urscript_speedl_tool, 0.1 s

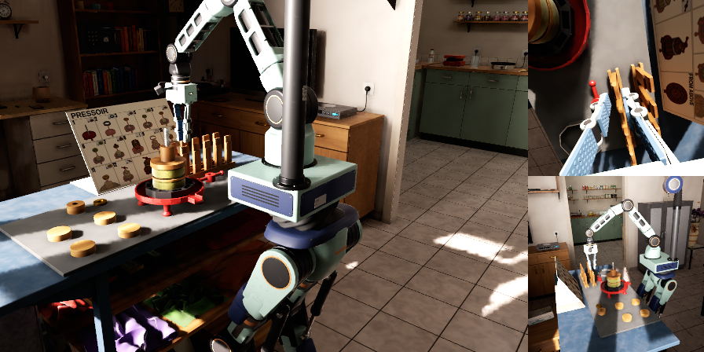R -280 382 1523, 0 100 1, -79 -1 62, 22. Base. Camera 1363, 0 33 94, 100 -1 0

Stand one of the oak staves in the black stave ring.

speedl(in_tool([0.000, -0.001, 0.085, 0.00, 0.00, 0.13]), a=5)
rq_move(215)
set_base([0.000, 0.000, 0.00])
